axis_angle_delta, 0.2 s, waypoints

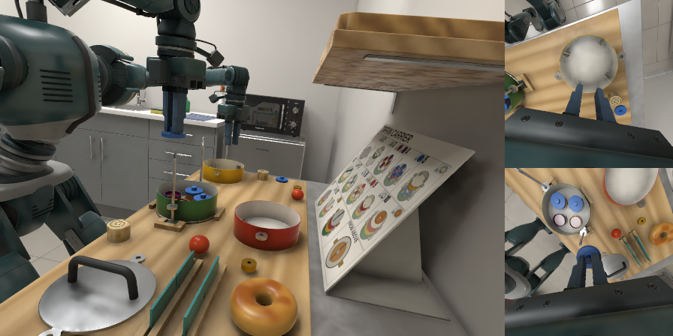R 417 -104 1051, 0 1 -100, 91 -43 0, 12. L 434 302 964, 1 0 -100, 50 87 0, 23. Base. Camera 650 -600 1127, -14 96 -26, 98 18 11

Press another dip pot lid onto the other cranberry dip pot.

right position: -1.5 2.8 0.0; rotation: -0.05 0.02 -1.00 9.5; gripper: 0.0
left position: -0.1 0.0 0.1; rotation: -0.08 -0.16 0.98 0.2
base: 0.0 0.0 0.0
